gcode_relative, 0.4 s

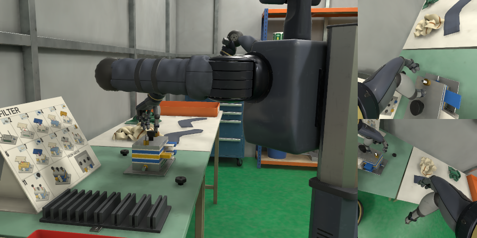R 612 -234 292, -19 2 -98, 85 51 -16, 96, tips 15 -12 123, 21 106 124, 4 106 125, -13 107 122, -28 104 102. L 620 99 137, 0 1 -100, -100 2 0, 57, tips 15 -10 124, 23 -82 125, 6 -82 125, -10 -40 66, -21 -39 59. Base. Camera -500 791 398, 79 -59 -17, -59 -80 1

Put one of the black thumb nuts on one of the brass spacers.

T2 G91 G1 X80.8 Y38.2 Z-19.5 A-0.3 B-0.1 C0.0 S63.3
T2 M100 (index) 0.0 0.2 -0.9
